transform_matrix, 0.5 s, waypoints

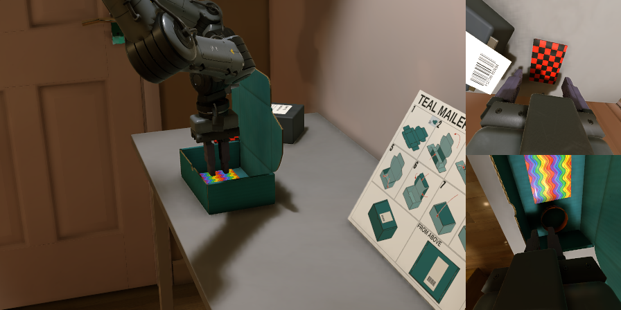R 352 -70 81, 4 0 -100, 100 1 4, 20. L 492 358 49, 0 -1 -100, -99 13 0, 83. Base. Camera -63 -1580 706, 27 90 -36, 95 -30 -4
right matrix: -0.014 0.999 0.036 0.352 1.000 0.013 0.004 -0.070 0.003 0.036 -0.999 0.081; gripper: 0.020
left matrix: -0.127 -0.992 0.002 0.492 -0.992 0.127 -0.007 0.358 0.007 -0.003 -1.000 0.049; gripper: 0.083
base: 0.000 0.000 0.000

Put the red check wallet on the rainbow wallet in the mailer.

right matrix: 0.213 0.977 0.010 0.363 0.977 -0.214 0.002 -0.145 0.004 0.009 -1.000 0.131; gripper: 0.030
left matrix: -0.127 -0.992 0.002 0.492 -0.992 0.127 -0.006 0.358 0.006 -0.003 -1.000 0.050
